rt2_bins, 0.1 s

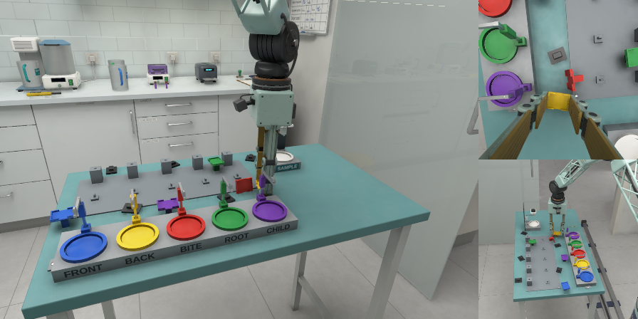R 474 -665 43, 0 1 -100, 97 -23 0, 47. Base. Camera -153 -353 411, 85 -33 -41, -35 -94 2

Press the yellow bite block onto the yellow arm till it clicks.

0 128 128 128 128 128 128 200 128 128 128
